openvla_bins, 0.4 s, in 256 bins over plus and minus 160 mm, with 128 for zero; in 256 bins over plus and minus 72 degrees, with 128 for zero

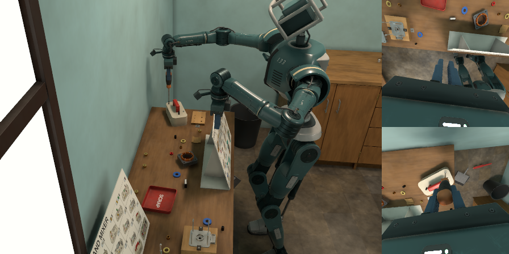R -122 -280 2239, -2 81 59, -4 -59 81, 28. L 106 -10 1618, -2 83 56, 22 -55 81, 13. Base. Camera 1275, 2 -82 -56

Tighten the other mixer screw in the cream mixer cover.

129 135 132 128 152 146 0 128 128 128 128 128 128 30 128 128 128
